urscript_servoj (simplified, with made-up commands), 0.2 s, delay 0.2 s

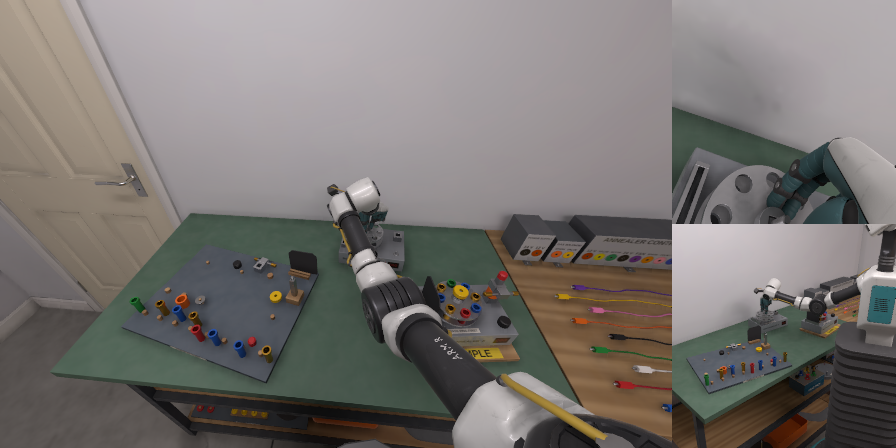R joints 51 8 48 -21 -71 46, 664 -389 972, 2 0 -100, 66 -75 2, 24, tips 14 22 125, 24 62 126, 6 60 126, -10 43 56, -22 41 51. Torso joints 409. Base. Head -22 38. Camera 76 -37 1524, 72 -29 -62, -38 -93 0
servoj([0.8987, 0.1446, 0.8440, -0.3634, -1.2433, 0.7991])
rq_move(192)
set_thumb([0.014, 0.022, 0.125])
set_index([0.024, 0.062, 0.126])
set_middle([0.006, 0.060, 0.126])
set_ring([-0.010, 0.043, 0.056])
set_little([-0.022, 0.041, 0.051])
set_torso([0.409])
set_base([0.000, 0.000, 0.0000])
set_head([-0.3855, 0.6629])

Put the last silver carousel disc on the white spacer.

servoj([0.9064, 0.1457, 0.8936, -0.3557, -1.2939, 0.7770])
rq_move(135)
set_thumb([0.015, 0.015, 0.125])
set_index([0.024, 0.075, 0.125])
set_middle([0.006, 0.075, 0.125])
set_ring([-0.010, 0.041, 0.060])
set_little([-0.022, 0.041, 0.054])
set_base([0.000, 0.000, 0.0003])
